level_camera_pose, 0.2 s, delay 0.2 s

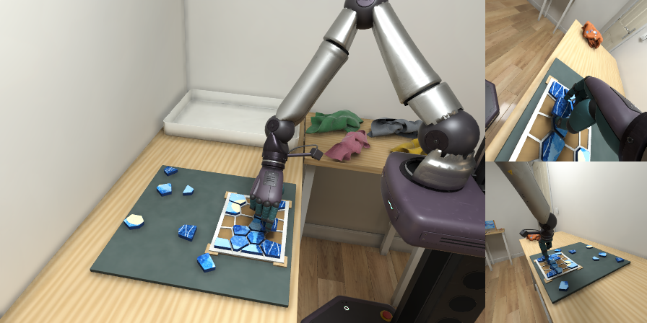R 103 591 665, -1 100 -2, -22 -3 -97, 25, tips 15 18 124, 15 73 126, 7 44 67, -10 41 60, -21 40 55. Base. Camera 659, 3 53 85, 100 -5 0
R526648416499600498478497403025t500500500i500500500m500500500r500500500l500500500 B500500500

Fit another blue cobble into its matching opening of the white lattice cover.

R532653427500600497480497402010t501507499i501493499
